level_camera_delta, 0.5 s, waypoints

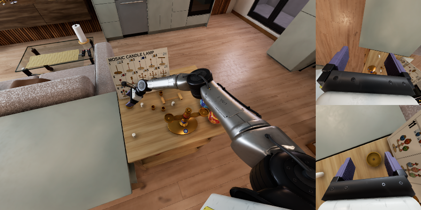R -195 658 465, -70 71 -9, -12 1 99, 78. L -405 305 -81, 0 100 0, -35 0 94, 94. Base. Camera 750, 0 84 54, 100 0 0

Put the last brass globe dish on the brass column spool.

R479513513501510500500 L500500500500500500500 B500500500
